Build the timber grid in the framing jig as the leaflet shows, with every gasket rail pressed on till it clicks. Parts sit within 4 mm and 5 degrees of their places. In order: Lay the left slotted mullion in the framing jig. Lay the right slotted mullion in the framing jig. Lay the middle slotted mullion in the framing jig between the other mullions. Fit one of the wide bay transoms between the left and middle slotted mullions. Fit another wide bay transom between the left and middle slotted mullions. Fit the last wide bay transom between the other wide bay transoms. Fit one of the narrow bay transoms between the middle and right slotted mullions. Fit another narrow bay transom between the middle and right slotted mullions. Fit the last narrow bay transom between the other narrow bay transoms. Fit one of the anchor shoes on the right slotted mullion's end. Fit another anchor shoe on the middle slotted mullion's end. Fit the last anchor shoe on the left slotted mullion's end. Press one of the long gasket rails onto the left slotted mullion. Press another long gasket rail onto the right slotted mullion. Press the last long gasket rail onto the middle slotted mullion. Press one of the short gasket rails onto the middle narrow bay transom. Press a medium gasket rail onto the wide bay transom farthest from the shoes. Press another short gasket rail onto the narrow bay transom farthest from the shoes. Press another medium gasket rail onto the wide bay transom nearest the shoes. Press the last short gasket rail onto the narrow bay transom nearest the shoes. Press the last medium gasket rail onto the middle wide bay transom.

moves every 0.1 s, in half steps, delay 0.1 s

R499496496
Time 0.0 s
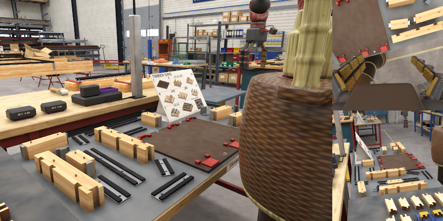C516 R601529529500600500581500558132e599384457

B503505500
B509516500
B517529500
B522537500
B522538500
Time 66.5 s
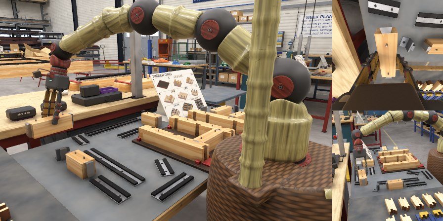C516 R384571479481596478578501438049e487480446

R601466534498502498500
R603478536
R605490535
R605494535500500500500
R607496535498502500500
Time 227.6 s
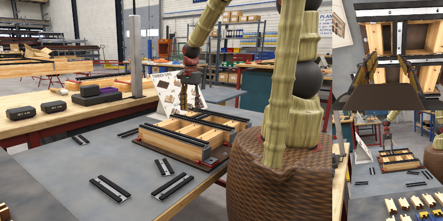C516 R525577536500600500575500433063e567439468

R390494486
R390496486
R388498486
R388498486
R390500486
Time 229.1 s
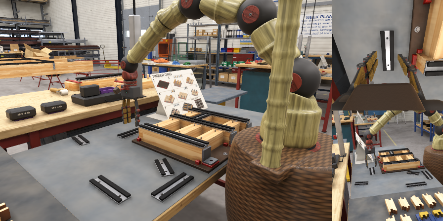C516 R456593528500600500575500433063e527466475

hold
hold
hold
hold
R505496503
R507496503
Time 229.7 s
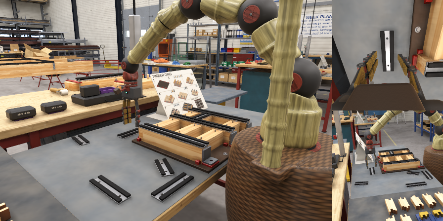C516 R456594528499600500575501433063e527466475

hold
hold
R502498500
R502510498
R499522496
R499534494
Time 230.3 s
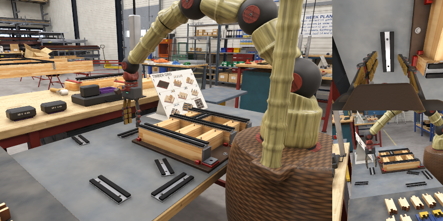C516 R457595528499600500575501433063e527466475

R499536496500500500500
R504530497
R504520499
R504508499
R502500500
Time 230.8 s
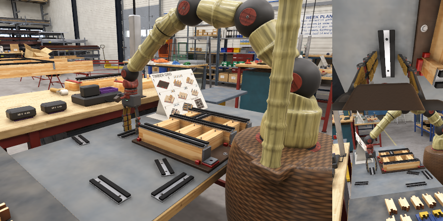C516 R456604528500600500575500433063e524471477

R502496500
R502496500500500500470
hold
hold
hold
hold
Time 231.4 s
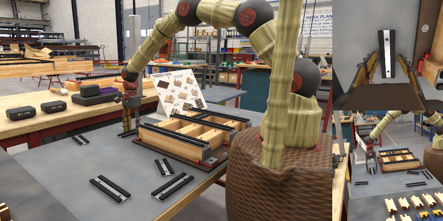C516 R456604528500600500575500433063e524472477

hold
hold
hold
hold
hold
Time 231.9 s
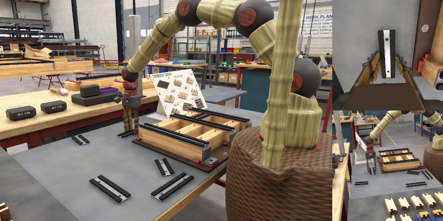C516 R456604528500600500575500433045e524472477

hold
hold
R504480499
R504458499
R506428501
